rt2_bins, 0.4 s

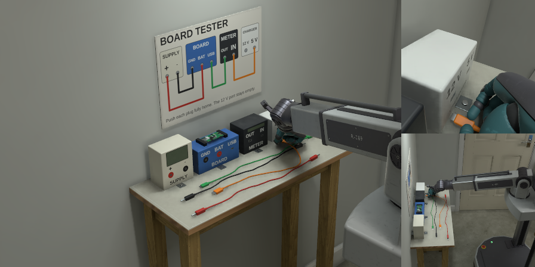R 722 -277 4, 44 4 -90, -5 -100 -7, 0, tips 18 36 104, 19 58 103, 7 33 77, -8 29 70, -17 31 62. Base. Camera -550 1185 1041, 67 -58 -46, -67 -74 -4

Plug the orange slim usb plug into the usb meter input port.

0 132 128 125 128 128 128 255 128 129 128 129 128 128 128 128 128 128 128 128 128 128 128 128 128 128
